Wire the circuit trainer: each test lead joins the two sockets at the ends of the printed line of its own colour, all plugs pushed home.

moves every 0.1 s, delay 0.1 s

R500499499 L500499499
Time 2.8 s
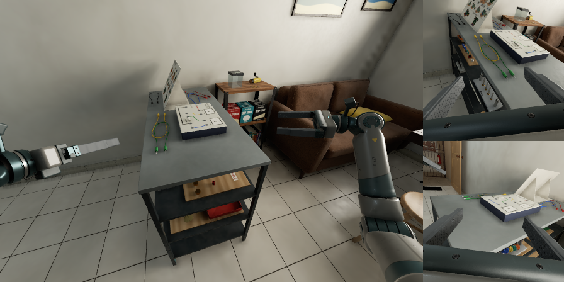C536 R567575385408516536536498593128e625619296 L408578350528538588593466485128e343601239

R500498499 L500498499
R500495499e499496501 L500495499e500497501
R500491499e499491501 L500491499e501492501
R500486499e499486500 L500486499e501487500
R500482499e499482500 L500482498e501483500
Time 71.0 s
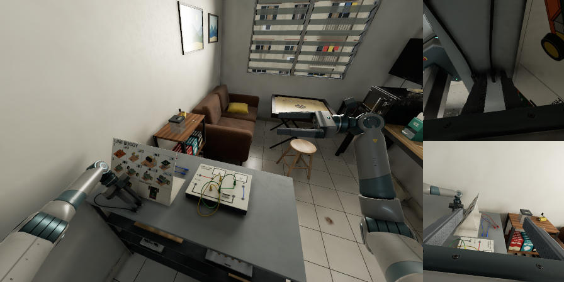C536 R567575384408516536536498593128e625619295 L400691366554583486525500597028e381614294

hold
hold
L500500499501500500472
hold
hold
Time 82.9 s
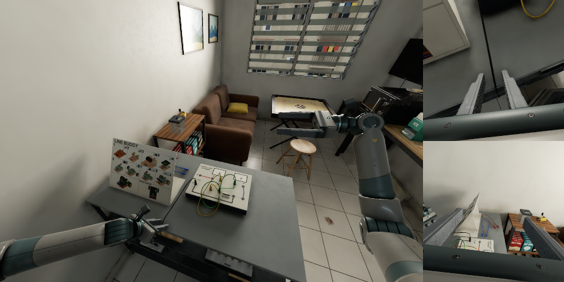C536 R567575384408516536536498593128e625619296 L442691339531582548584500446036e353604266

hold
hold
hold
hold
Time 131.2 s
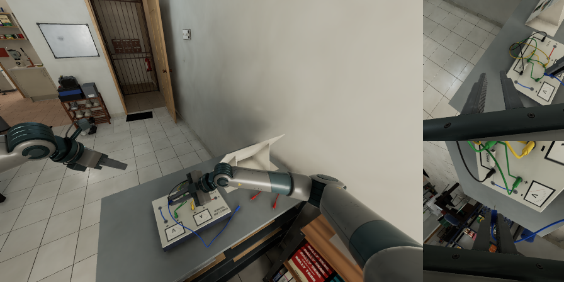C536 R455650340421561499531539413011e591612324 L412608355522582553592500462028e339564258

R482525490482515503500
R486529491482515503500e486530482
R490531494482514503500
R493532495483514503500e490533476
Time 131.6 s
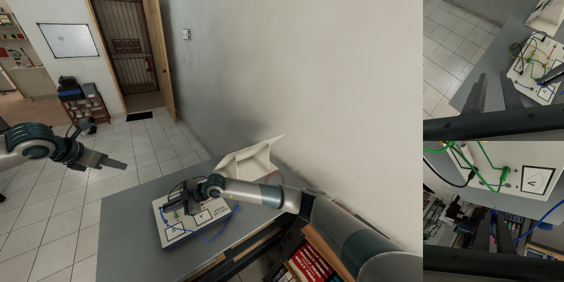C536 R449659337419559501513519403011e586623318 L412608355522582553592500462028e339564258

R497528497485512503500e491534472
R499522498488510502500e493528475
R501512499e496515486
R501505499497503501500
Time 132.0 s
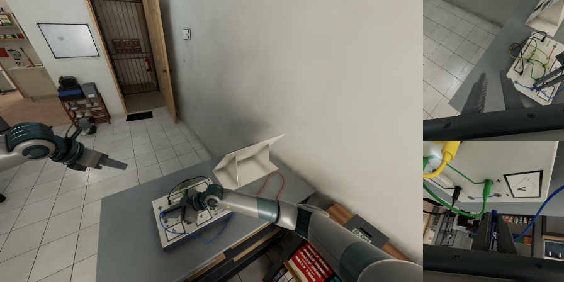C536 R447669337417556501499501400011e584633310 L412608355522582553592500462028e339564258

hold
R501499499
hold
hold
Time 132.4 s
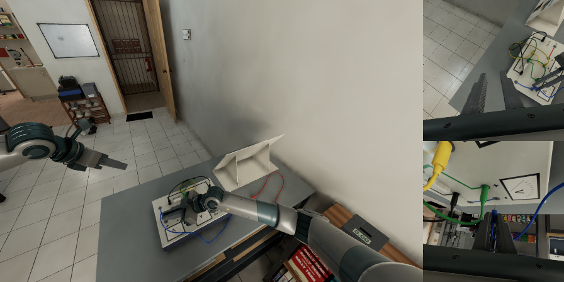C536 R447669337417556502497500400011e584634309 L412608355522582553592500462028e339564258

hold
hold
hold
R502503499
R502507499
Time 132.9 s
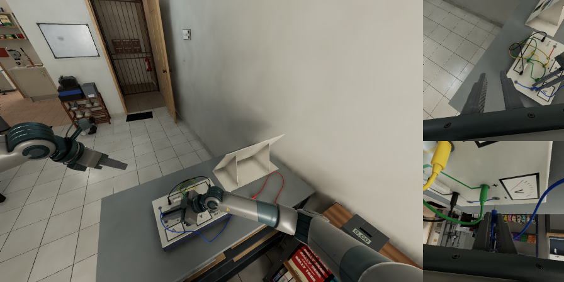C536 R447669336417556502498500400011e584634309 L412608355522582553592500462028e339564258

R502509499
R502509499
R501508499
R501507499
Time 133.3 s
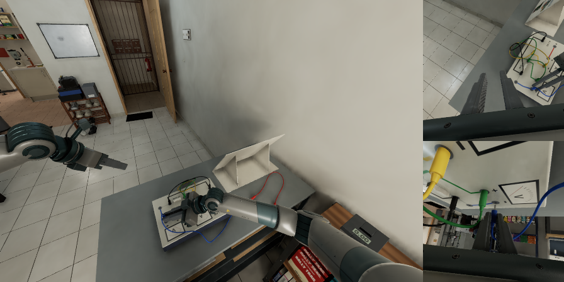C536 R447673337417556502498500400011e584635308 L412608355522582553592500462028e339564259

hold
hold
R500502499
hold
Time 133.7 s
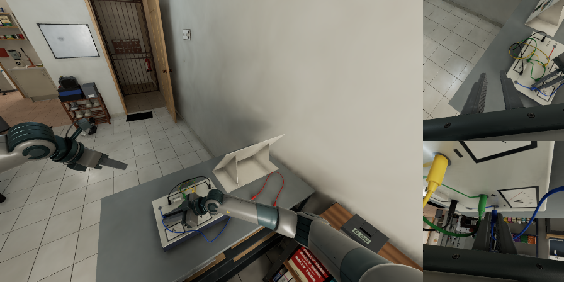C536 R447674337417556502497500400011e584635307 L412608356522582553592500462028e339564259

hold
R501503499
R501507499
R501510499
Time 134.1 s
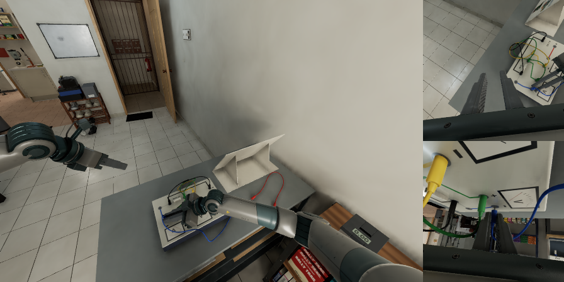C536 R447674337417556502498500400011e584635307 L412608356522582553592500462028e339564259

R502510498
R502513498499500499500
R502516498
R502517498
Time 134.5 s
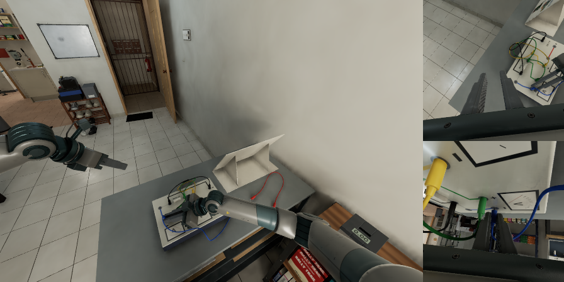C536 R447675337417555503498501400011e583636307 L411608356522582553592500462028e339564259

hold
hold
R501506499498500499500e500499502
R500496499499500500500e501497504
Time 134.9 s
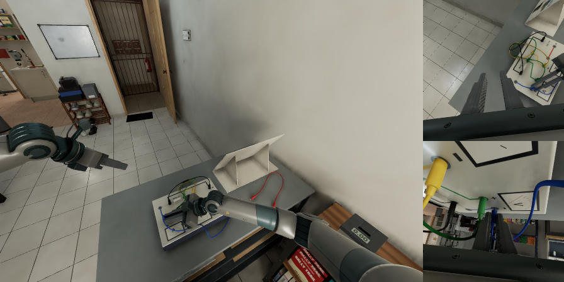C536 R447675338417555503498502400011e583636308 L411608356522582553592500462028e339564260

R500490499
R500486499
R500485499
hold
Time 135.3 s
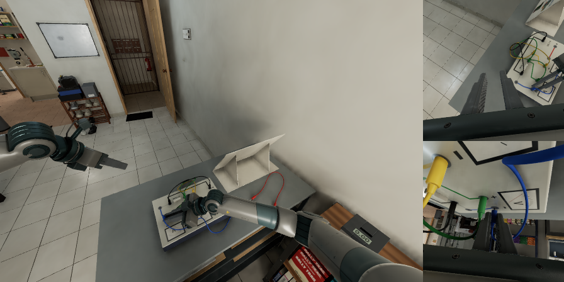C536 R448674336418557502498501400011e584635307 L412608356522582553592500462028e339564258

hold
hold
hold
hold
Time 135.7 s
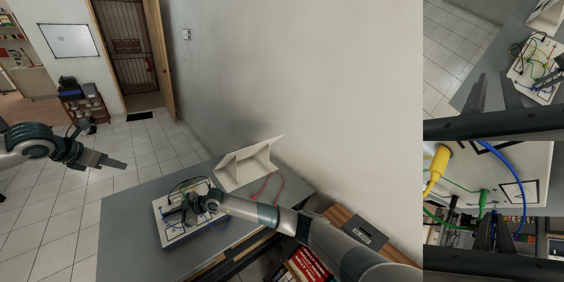C536 R447671337417556502498501400011e584635308 L412608355522582553592500462028e339564259

hold
R502499498
hold
hold
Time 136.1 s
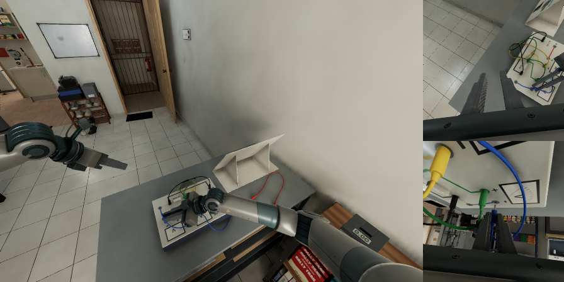C536 R447671336417556502498501400011e584635308 L412608355522582553592500462028e339564259

hold
R500497499500504500500e496509491
R500495498499508499500e492520479
R500494498499512500500e488530467
R501495499500514500500e485534460
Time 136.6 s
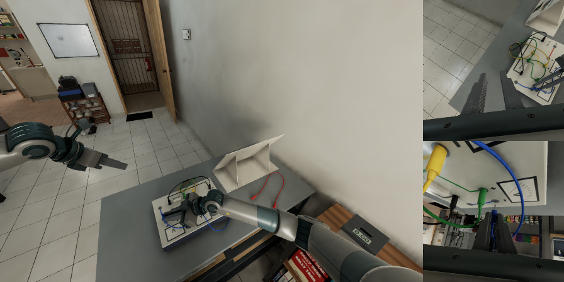C536 R447671336417556506493500400011e583637305 L412608355522582553592500462028e339564258

R501497499500514500500e482533457
R501497500500514500500
R501497500500511500500e482522467
R502498500500508500500
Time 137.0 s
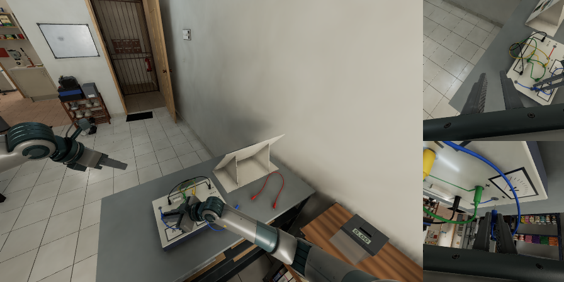C536 R447670336420556521475500403011e577650289 L412608356522582553592500462028e339564259

R501499500500505500500e489511483
hold
hold
hold
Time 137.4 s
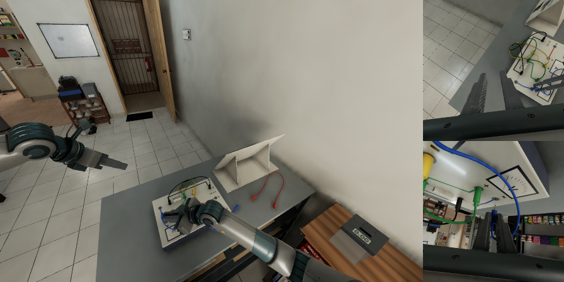C536 R447670336421556524471500404011e574653284 L412608356522582553592500462028e339564259

R501502499e498502497
R501506499e496504492
R501508499e494506489
R502509499e494506488
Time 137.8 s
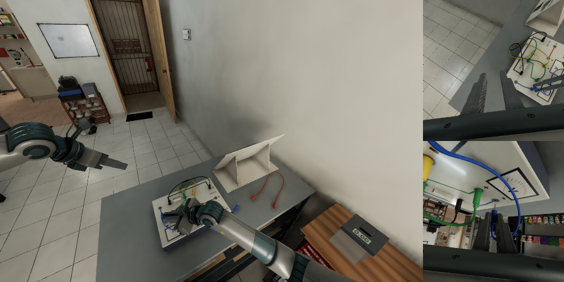C536 R447671336421556524471500404011e574654283 L412608356522582553592500462028e339564259

R501508499e493506489
R501506500e493506489
R501504499e494504493
R501503499e497502497
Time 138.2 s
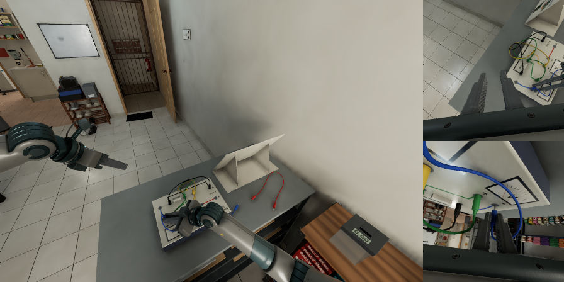C536 R447674337421556524471500404011e571656278 L412608356522582553592500462028e339564259

Re499500500
hold
hold
R501504499e497502497
R501507499e495504492
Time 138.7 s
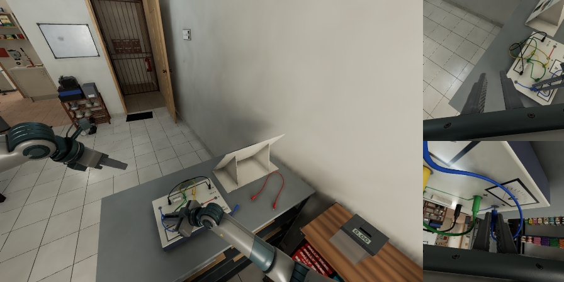C536 R447674337421556524471500404011e571657277 L412608356522582553592500462028e339564259

R501509498e493505489
R501510498e493505488
R502512498e492505488
R502513498e492505489
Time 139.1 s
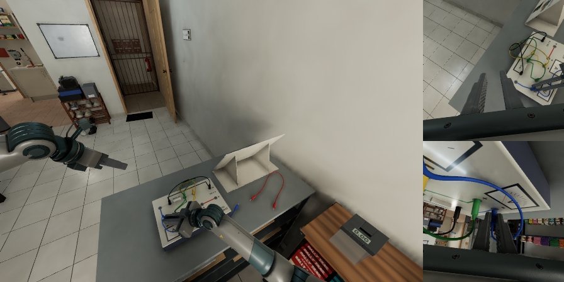C536 R447676337420555525471501404011e570658274 L412608356522582553592500462028e339564259

R502511498e494503493
Re496502497
hold
hold
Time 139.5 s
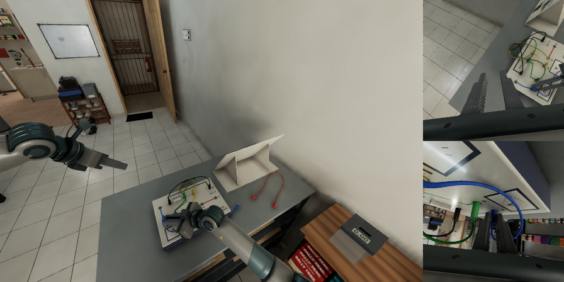C536 R447677337419554525471501404011e568659271 L412608356522582553592500462028e339564259

R501504498499500499500e492502494
R500498499500500500510e488504488
R500497499500500500507e488504489
hold
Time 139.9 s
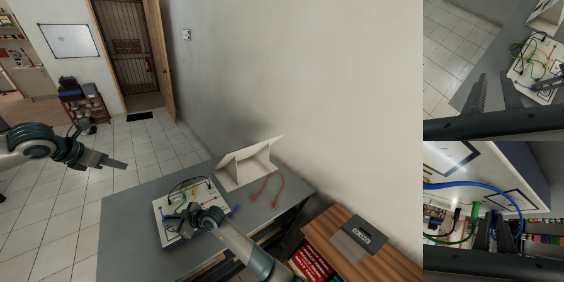C536 R447677337419554525471500404021e566661267 L412608356522582553592500462028e339564259

R501496499
hold
hold
hold
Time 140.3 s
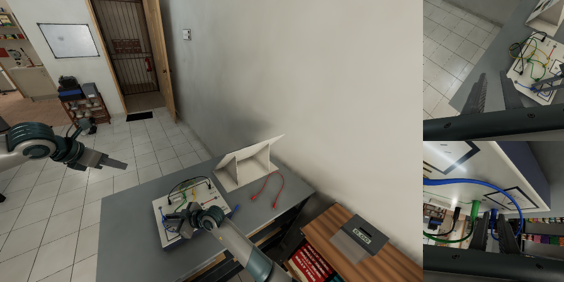C536 R447676337419554525471500404018e565661267 L412608356522582553592500462028e339564259

R512490496e499503490 L508502499499496498500
R523479492e505503487 L515505499497492495500
R531466490501498498500e511500496 L526509499495488492500
R533457491502496495500e516495513 L534511499494484490500
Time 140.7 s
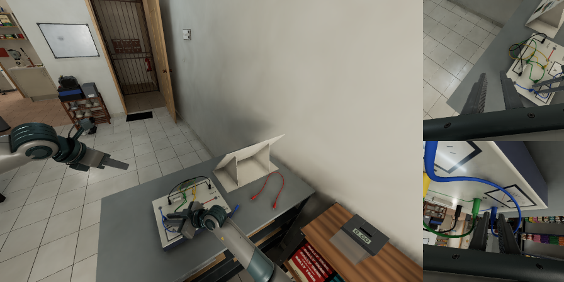C536 R451673335419554525471500404018e566661264 L414609356522582553594497466028e340564260

R535453497502493492500e519488533 L539514499493482489500
R540454504502492490510e523482547 L540515500493481489500
R548463511502490488500 L539515499493481488500
R557475515502490488500 L540514499493481488500
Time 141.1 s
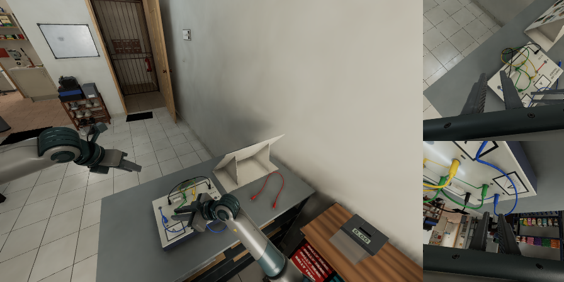C536 R462658334422559521477505403019e572659272 L426614356522583551598483486028e344568271

R563485518502489488500 L540514498493481489500
R566490520502489488500 L540514498493480489500
R566493521502489489500 L540514499493480489500
R566495521502489489500 L539515499493480489500
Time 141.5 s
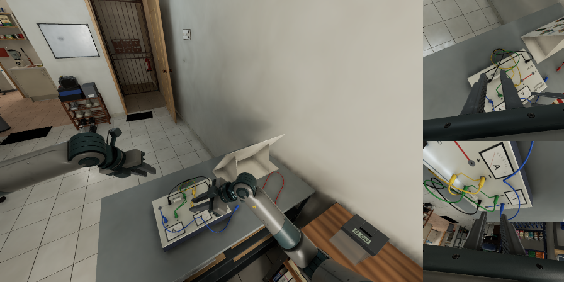C536 R483651340430570514490510401028e586649286 L439619356522585548594469511028e351574282

R566496520502489489500 L539515499493480489500
R566496520501488489500 L539514499493480489500
R565496520501488489500 L539514499493480489500
R565496521500488489500 L539514499493480490500
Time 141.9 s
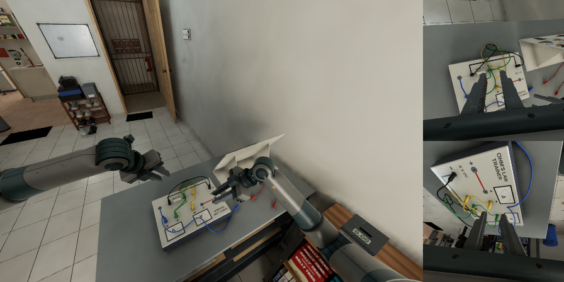C536 R506650348438578506506512401028e602638293 L452624356522586546584459536028e360581292

R565496521500488489500 L539515499493480490500
R565496520500488490500 L538515499493480490500
R565496520500488490500 L538515499493480490500
R564496520500488490500 L538514498493480490500
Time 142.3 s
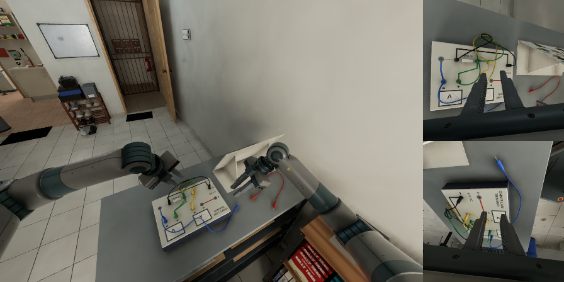C536 R528649355448586498522511403028e614627299 L466630356522587544566454559028e372588301

R564495520500488490500e527459514 L538514498493480490500
R563496520499487490500e526457514 L538515499493480490500
R562496519499487491500e524454514 L538515499493480490500
R557496518499487491500e519457513 L538515499493480490500
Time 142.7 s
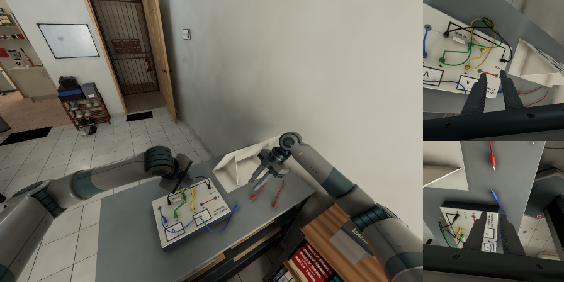C536 R553647364461591489539506408028e625609304 L481636356522588541541453579028e388599309

R551496516499489492500e515461512 L538514499493480491500
R543496513499492493500 L537514498493479491500
R528497508500495496500 L537514498493479491500
L537514498493479491500
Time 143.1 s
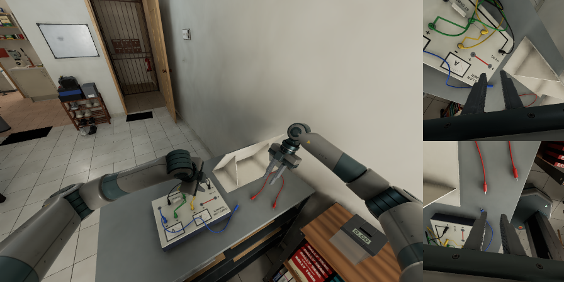C536 R571646369471594483551501414028e629598307 L495641356522590538514458590028e402607312

L537515499493480491500
L537515499493480491500
L537516499493479492500
L536517499494479492500
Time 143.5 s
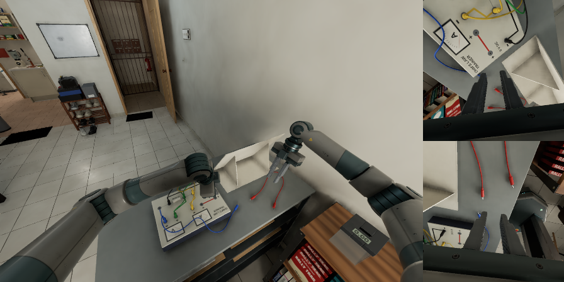C536 R573646370472594483552501415028e630598307 L508647356522591536487466593028e417615312

L535520500494479492500
L532522500493479492500
L530525501493479492500
L528528501493479492500
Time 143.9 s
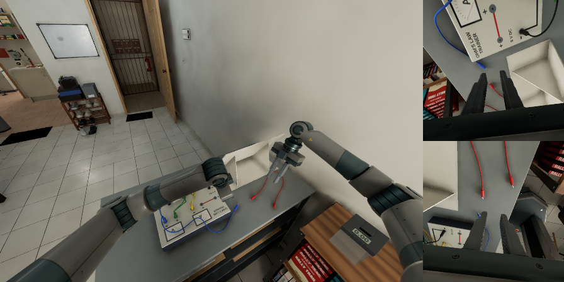C536 R573646370472594483552501415028e629598307 L520654356522592534460477589028e430622309

L525531502494479492500
L521533502494479492500
L517535503494479492500
L513535504493479493500
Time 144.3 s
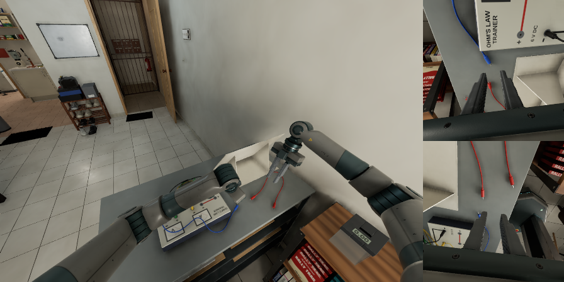C536 R573646370472594483552501415028e629598307 L528664357522592532440488579028e438628305

L508531504494482494500
L505524502496486495500
L502514501498492497500
hold
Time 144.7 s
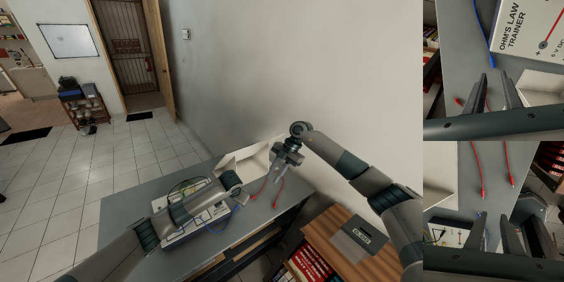C536 R572646370472594483552501415028e629598307 L532676359522593529423499564028e444634300

hold
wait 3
L498499498
R498498499
L497499499
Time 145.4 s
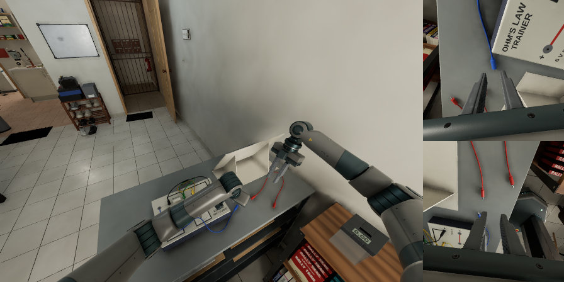C536 R572646370472594483552501415028e629598307 L532677359523593529421500561028e445635299

L498498499
hold
hold
hold
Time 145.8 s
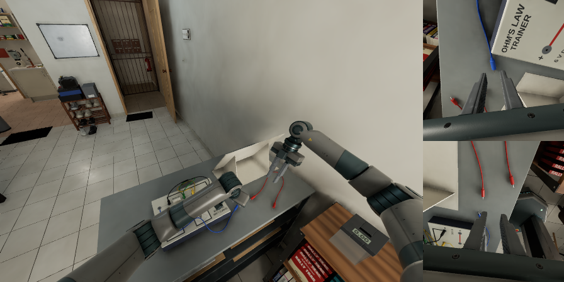C536 R572646370472594483552501415028e629598307 L532677359523593529421500561028e444635299

L500509500500499500500
L501520502500498500500
L501528502
L501528502501498499500
L500523501
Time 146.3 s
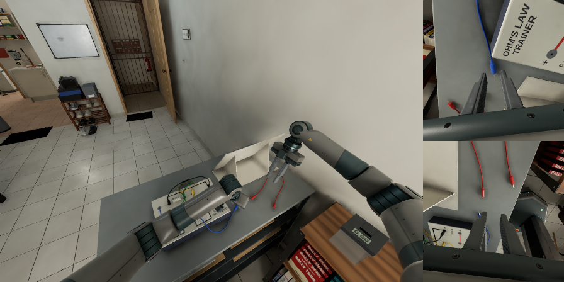C536 R572646370472594483552501415028e629598307 L532684360522593529420500560028e445637296

L500518499
L499512499500500500500e501499500
L499507499
L499503499
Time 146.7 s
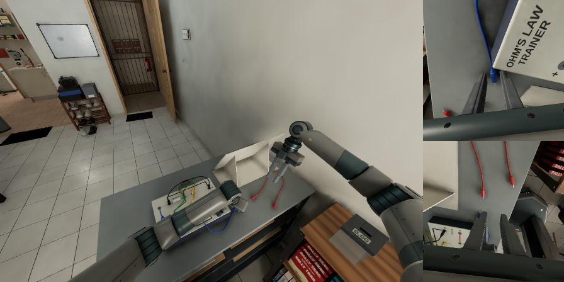C536 R572646370472594483552501415028e629598307 L533690360522593530419500559028e446638295

L499501499
hold
L499501499500500500472
R499499499
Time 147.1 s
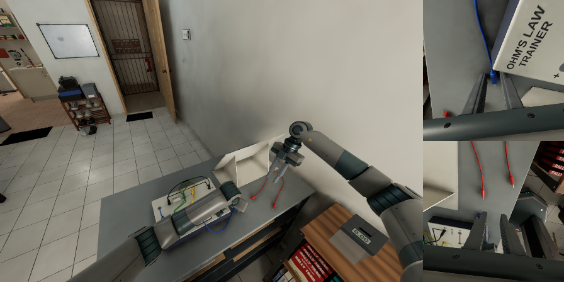C536 R572647370472594483552501415028e629598307 L533691360522593530419500559011e445638295

hold
hold
hold
hold
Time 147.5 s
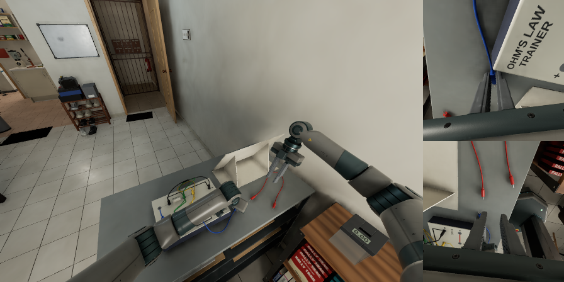C536 R572647370472594483552501415028e629598307 L533691360522593530419500559011e445638295

L499494499
L500485498500499499500
L500472498500496497500
L500464498499492495500
L499460498498487492500
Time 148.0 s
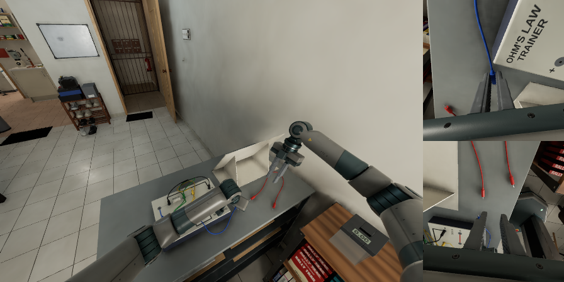C536 R572647370472594483552501415028e629598307 L533686360523592531418502557011e445637295

L499459499497483489500
L499459499497481487500
L498459499497480487500
L496459499497480487500
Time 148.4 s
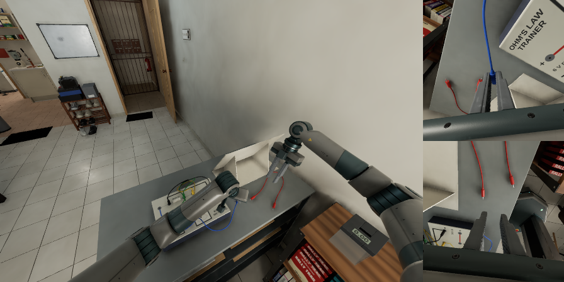C536 R572647370472594483552501415028e629598307 L533671360529590533409515539011e445638295

L493460498496481486500
L488462498495481486500
L483464498495481486500
L477468497495481486500e493507491
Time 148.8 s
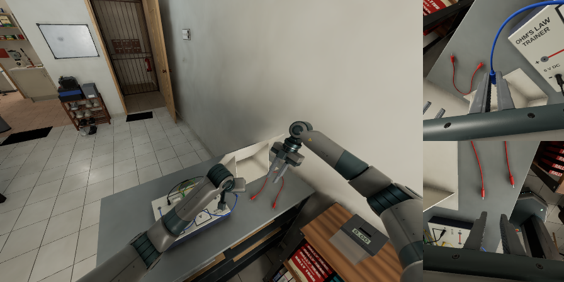C536 R572647370472594483552501415028e629598307 L530658360536586536407532516011e445641292

L472471497495482486500
L467477496494482486500
L463483497493482485500
L461489496493482485500
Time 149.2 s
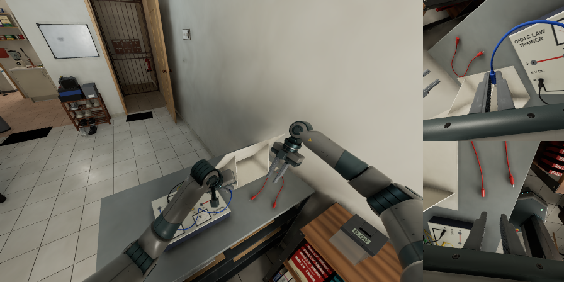C536 R572647370472594483552501415028e629598307 L519648359543581539414550489011e441645286

L461493496493483485500
L460496496493483485500
L459498496492483485500
L459499496492483485500
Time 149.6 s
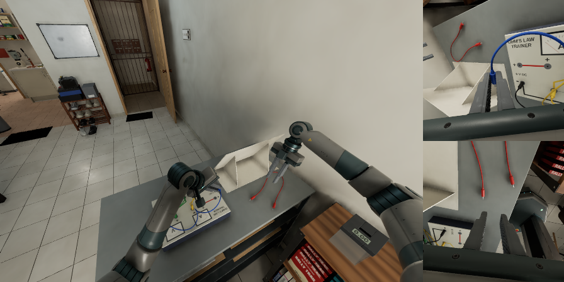C536 R572647370472594483552501415028e629598307 L507646358549577541427562470011e437650279

L459499496492484485500
L460499496491484485500
L460499496491484484500
L460499496490485484500
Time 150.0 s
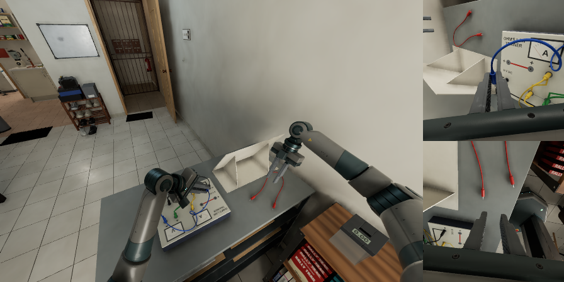C536 R572647370472594483552501415028e629598307 L491646357555571544451570448011e433656268

L459500496490485484500
L459499496490485484500
L459500496490486484500
L460499496489486484500
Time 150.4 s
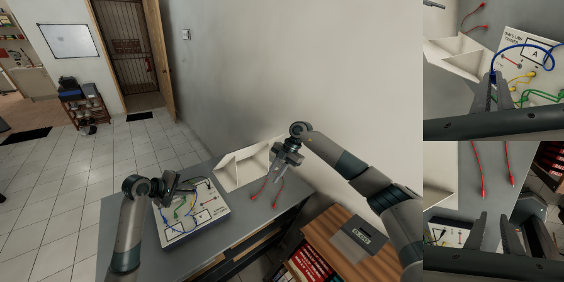C536 R572647370472594483552501415028e629598307 L477646356561565546476570433011e431658260

L460499496489487484500
L460499496488487484500
L459500495488487484500
L459501495488487484500e488502492
